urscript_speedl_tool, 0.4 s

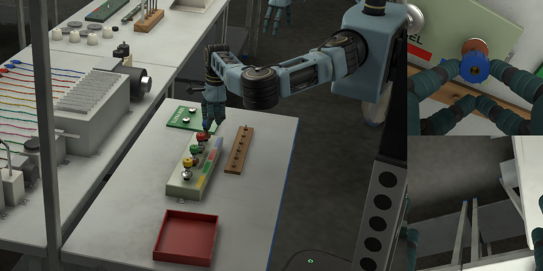R 304 696 2149, 0 100 0, -48 0 -88, 112, tips 19 -66 131, 19 66 131, -19 66 131, -19 -66 131. L 78 876 1726, 0 100 0, -24 0 97, 22, tips 19 19 131, 19 -19 131, -19 -5 127, -19 7 127. Base. Camera 981, 3 47 88, 100 -6 0

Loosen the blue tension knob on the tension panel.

speedl(in_tool([0.000, -0.001, 0.000, 0.00, 0.00, 0.00]), a=5) # right
rq_move(0) # right
set_thumb([0.000, 0.000, 0.000]) # right
set_index([0.000, 0.000, 0.000]) # right
set_middle([0.000, 0.000, 0.000]) # right
set_ring([0.000, 0.000, 0.000]) # right
speedl(in_tool([0.016, 0.034, -0.001, -0.01, 0.01, -2.09]), a=5) # left
rq_move(239) # left
set_thumb([0.000, 0.000, 0.000]) # left
set_index([0.000, 0.000, 0.000]) # left
set_middle([0.000, 0.000, 0.000]) # left
set_ring([0.000, 0.000, 0.000]) # left
set_base([0.000, 0.000, 0.000])
